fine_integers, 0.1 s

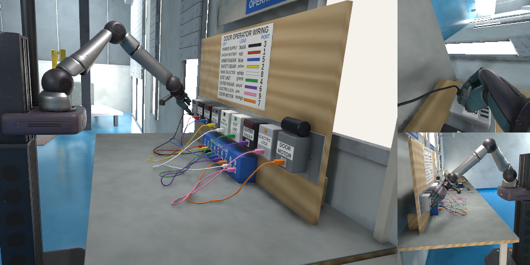R 687 275 163, 70 2 -72, -3 100 0, 3, tips 16 33 123, 16 58 125, 7 45 62, -10 43 56, -22 41 51. Base. Camera 229 -1247 392, 31 93 -21, 95 -31 6
68706,27503,16315,-390,23709,108,279,1607,3342,12349,1588,5753,12528,661,4487,6232,-995,4298,5581,-2164,4127,5074,0,0,0

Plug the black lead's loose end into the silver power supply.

68644,27403,16394,-367,23701,73,0,1659,3735,12201,1686,5306,12379,658,4489,6222,-1004,4310,5539,-2124,4130,5085,-20,7,0
